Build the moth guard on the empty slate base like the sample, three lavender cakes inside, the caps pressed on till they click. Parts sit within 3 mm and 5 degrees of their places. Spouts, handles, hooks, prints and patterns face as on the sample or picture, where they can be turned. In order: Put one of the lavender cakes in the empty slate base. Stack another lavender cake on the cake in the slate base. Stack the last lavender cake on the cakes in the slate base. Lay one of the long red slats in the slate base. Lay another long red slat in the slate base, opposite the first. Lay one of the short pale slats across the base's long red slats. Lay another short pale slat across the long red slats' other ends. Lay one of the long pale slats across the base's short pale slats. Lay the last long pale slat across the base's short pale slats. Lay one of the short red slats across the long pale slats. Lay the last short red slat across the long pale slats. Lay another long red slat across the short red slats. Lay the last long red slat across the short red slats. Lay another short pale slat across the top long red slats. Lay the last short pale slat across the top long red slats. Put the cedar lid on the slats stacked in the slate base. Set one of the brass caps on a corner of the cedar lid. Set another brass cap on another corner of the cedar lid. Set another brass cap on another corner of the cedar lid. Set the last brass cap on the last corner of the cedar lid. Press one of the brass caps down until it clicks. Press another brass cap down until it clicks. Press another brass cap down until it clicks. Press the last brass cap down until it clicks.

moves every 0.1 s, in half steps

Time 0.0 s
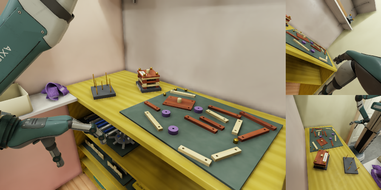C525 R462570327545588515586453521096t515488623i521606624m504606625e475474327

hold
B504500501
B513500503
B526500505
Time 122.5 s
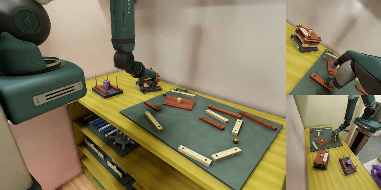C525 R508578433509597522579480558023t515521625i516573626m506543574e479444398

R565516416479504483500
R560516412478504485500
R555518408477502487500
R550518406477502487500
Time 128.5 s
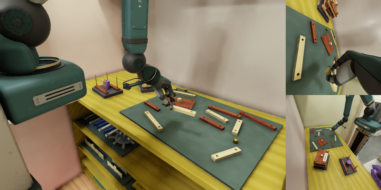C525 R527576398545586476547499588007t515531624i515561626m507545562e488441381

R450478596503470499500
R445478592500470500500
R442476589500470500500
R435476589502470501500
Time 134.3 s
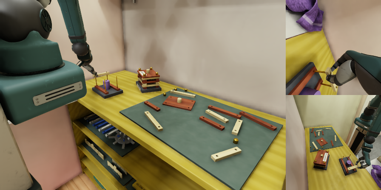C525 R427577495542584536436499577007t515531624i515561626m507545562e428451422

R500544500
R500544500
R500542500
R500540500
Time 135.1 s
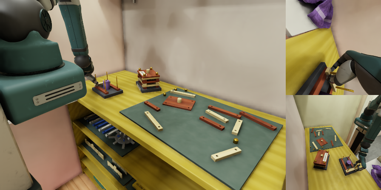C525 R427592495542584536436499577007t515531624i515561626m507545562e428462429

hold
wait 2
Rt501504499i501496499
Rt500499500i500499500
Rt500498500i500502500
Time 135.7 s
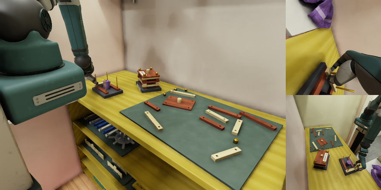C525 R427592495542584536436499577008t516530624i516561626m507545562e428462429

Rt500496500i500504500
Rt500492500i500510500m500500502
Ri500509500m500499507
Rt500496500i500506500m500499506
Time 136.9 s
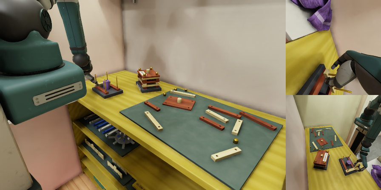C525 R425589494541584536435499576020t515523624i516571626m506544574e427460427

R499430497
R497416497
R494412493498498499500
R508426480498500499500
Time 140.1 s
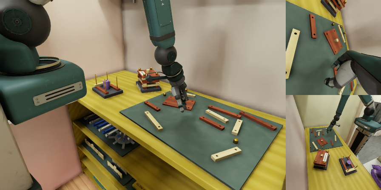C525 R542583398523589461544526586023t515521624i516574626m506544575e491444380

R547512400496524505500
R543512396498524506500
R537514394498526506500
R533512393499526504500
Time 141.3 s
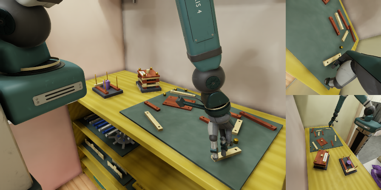C525 R555590343494589455575534557023t515521624i516574626m506544575e503452350

R500500489
hold
hold
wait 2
R500514500
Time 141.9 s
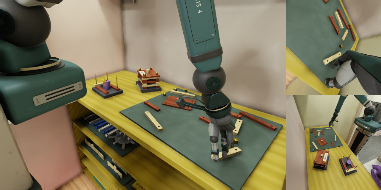C525 R556590342494589455575534557023t515521624i516574626m506544575e503452349

R499528502
R496530511500498500500
R491524524500494500500
R485514539500490500500
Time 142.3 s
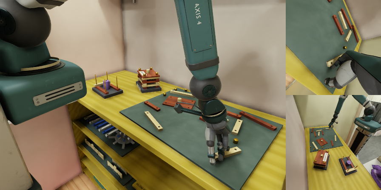C525 R555595345495589455574534558023t515521624i515573626m506544575e506456350

R482504551500488500500
R486504559500488500500
R494504560499486502500i500503500
R502502555499488502500i500504500
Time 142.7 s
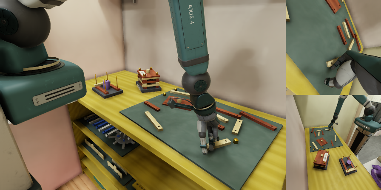C525 R552596355499589454568534565021t515521624i515570625m506544575e506455356

R508502546499490502500i500506500
R504496527500494500500
R500488511i500507501
R502472507501498492500i500506501
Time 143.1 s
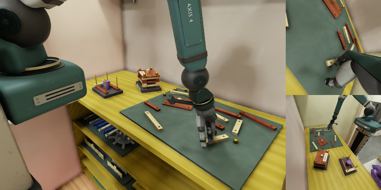C525 R553594362502589454565533568024t515521624i515576625m506544575e505455360

R505462510500494483500i500500501
R508474514499492474500i500497500
R511494517500492468500
R512506518500492466500
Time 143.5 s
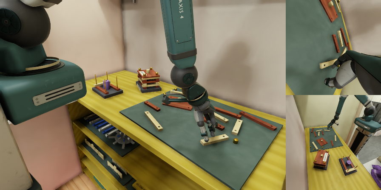C525 R556590365522587456567520572023t515521624i515574626m506544575e503451361

R512508518501490464500
R512506518499490463500
R512506518500492466500
R509506514501494475500
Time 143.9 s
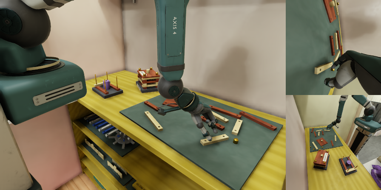C525 R559591369545579459565502576023t515521624i515574626m506544575e506458364

R505504509500496483500
hold
hold
hold
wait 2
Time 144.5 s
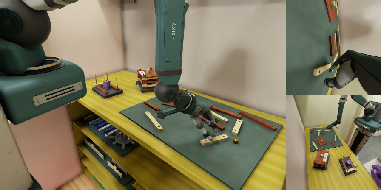C525 R560591369550576459564499577023t515521624i515574626m506544575e508461365

R496500494499502508500
R494498489500504517500
R491496484501506526500
R488496480500508532500
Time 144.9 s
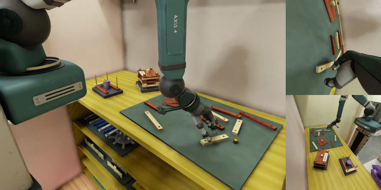C525 R558591367537582457566509574023t515521624i515574626m506544575e506457364

R487494478501510537500
R488494476501510537500
R488496476499510536500
R489496479500510534500
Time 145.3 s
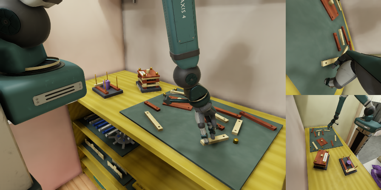C525 R555590362515588455567525570023t515521624i515574626m506544575e503452360

R489498483501508526500
R494498489500506517500
R498498495
hold
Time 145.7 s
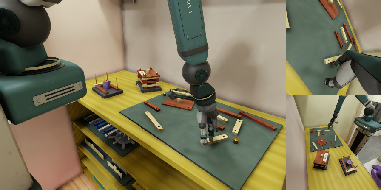C525 R553590360500589454566534567023t515521624i515574626m506544575e503451359

hold
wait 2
R500514500
R499528502
R495530513500498500500
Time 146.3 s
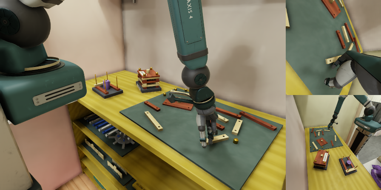C525 R552594360500589454566534567023t515521624i515574626m506544575e504453359

R491524529500494500500
R487512544500488500500
R485506554500486500500
R493502557500486500500
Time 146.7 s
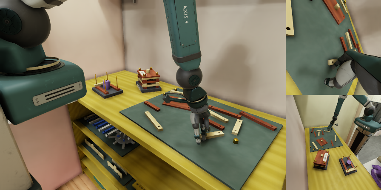C525 R550596368504589454561534571022t515521624i515571625m506544575e505455364

R499500551500488500500i500503500
R501498535500492500500
R499492519500496500500i500504500
R501474509501498496500
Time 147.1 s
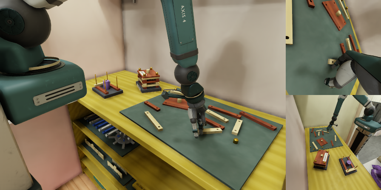C525 R550594375507589455557534575024t515521624i515574625m506544575e504455368

R503458510503496488500i500500501
R505468515503492475500i500499500
R508492518504490467500
R510504519505490465500
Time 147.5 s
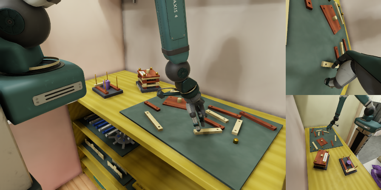C525 R552590379526587458558521579023t515521624i515574625m506544575e501451369

R512508520506492464500
R509508521506492464500
R509508521503492465500
R507506516502492473500
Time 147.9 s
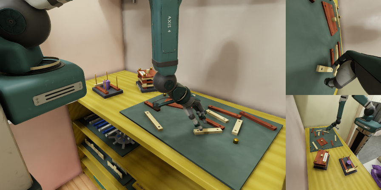C525 R555591383549579464556503583023t515521624i515574625m506544575e504457373

R505504510503496482500
R502502505502498490500
hold
hold
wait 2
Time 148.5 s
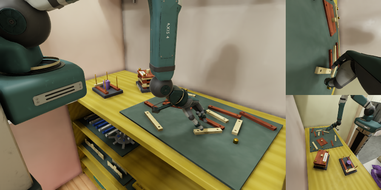C525 R556591384555576465555499584023t515521624i515574625m506544575e506461374

R498500495499502508500
R494498487497504518500
R492496482496506526500
R489494479496508533500
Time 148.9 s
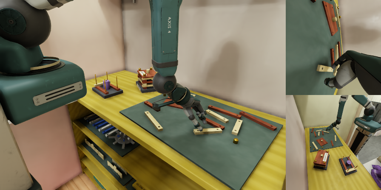C525 R555591382545581463556507582023t515521624i515574625m506544575e504457372

R488494476496510537500
R488496476496512537500
R490496477495510535500
R490496477496510533500
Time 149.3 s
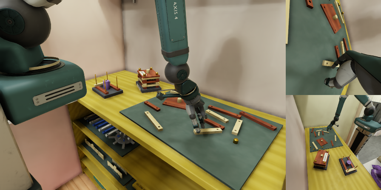C525 R551590376520588457558525577023t515521624i515574625m506544575e501451369

R492496482497508525500
R496498488498506516500
hold
R499500497
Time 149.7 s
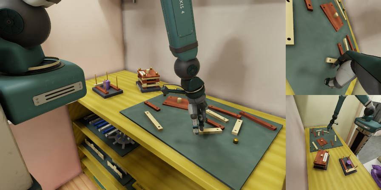C525 R550590374506589455558534574023t515521624i515574625m506544575e501450367

R500500500499500502500
hold
R500500500
hold
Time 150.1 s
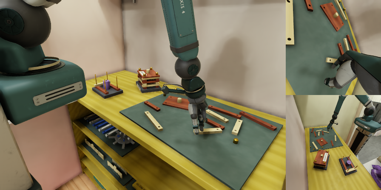C525 R549590374505589455557534574023t515521624i515574625m506544575e501450367

hold
hold
R500512500
R499526502
R499530513500498500500
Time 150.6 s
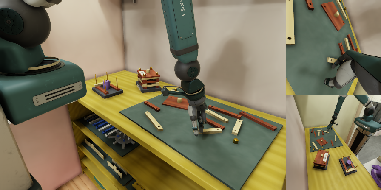C525 R549592374505589455557535574023t515521624i515574625m506544575e502452367

R499524525500494500500
R497512540501490498500
R496506550500488500500
R500504549500488500500
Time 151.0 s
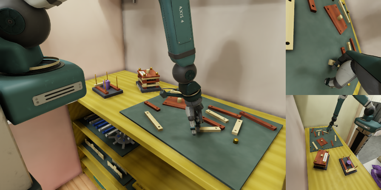C525 R549595381509589455553534578021t515521624i515569625m506544575e503455372

R505502543500490500500i500505501
R503494525i500507501
R499482508i500508502
R499470504501498492500i500506501
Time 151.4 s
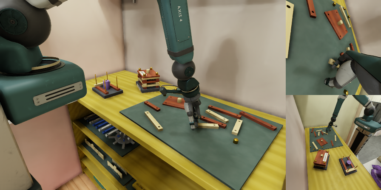C525 R550594386511589455550534580024t515521624i515574626m506544575e502454375

R503466510505496483500i499500500
R504478517506492472500i500497499
R507496520506490468500
R507506520507490466500
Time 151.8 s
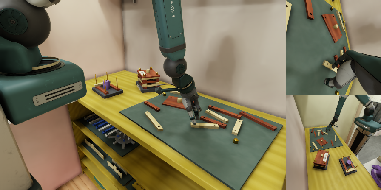C525 R551589389529587460550521584023t515521624i515574625m506544575e499452376

R507508520509492467500
R507508520509492467500
R508508518506492468500
R505504515506494474500
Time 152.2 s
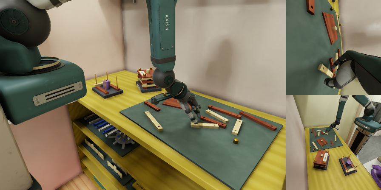C525 R554591394551580468548504587023t515521624i515574625m506544575e502458379

R503502510505496483500
R500502504
hold
hold
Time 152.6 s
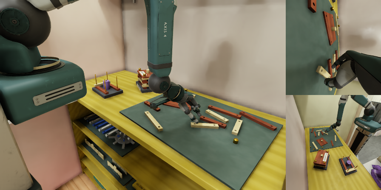C525 R554591395557576470547499588023t515521624i515574625m506544575e504461380

hold
hold
R500512500
R500524500
R500532500
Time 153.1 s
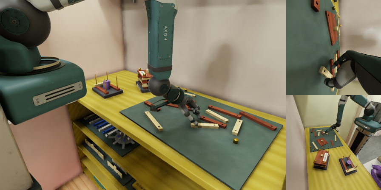C525 R554593395557576470547499588023t515521624i515574625m506544575e505463381

R500534504
R497524518501496498500
R496508533501492498500
R498500533500492500500
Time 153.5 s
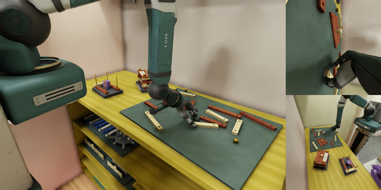C525 R554598400559576472544498590023t515521624i515574625m506544575e506468383

R499500523
R500500511500498500500
hold
hold
hold
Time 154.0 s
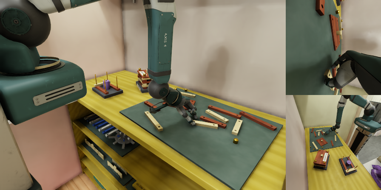C525 R554598402559576473543499590023t515521624i515574625m506544575e505468385

hold
R498500499t500505500i500496500
R496500499
Rt500505500i500496500
Rt500505500i500496500
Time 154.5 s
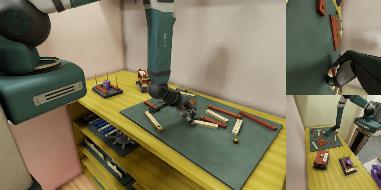C525 R553598402559576473543499590016t516525624i515570625m506544575e505468385

Rt500504500i500496500
Rt500504500i500496500
Rt500504500i500496500
Rt500504500i500496500
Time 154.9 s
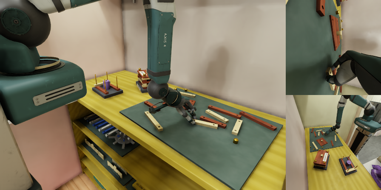C525 R553598402559576473543499590010t516530625i516566625m506544575e505468385

Rt500504500i500496500
Rt499505500i500496500
Rt500502499i500498499m500500499
Rt500506498i501494498m500500497
Rt501508497i501492497
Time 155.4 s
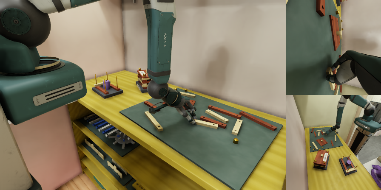C525 R553598402559576473543499590007t515532625i515564625m506544574e505468385

Rm500500497
Ri501492498m500500497
Rm500500497
R500498500m500500497
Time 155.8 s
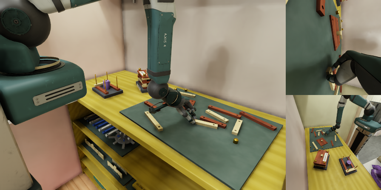C525 R553598402559576473543499590006t515533624i515563625m507544570e505468385

R500486500m500500497
R500470500
R500452500m500500497
R498442499
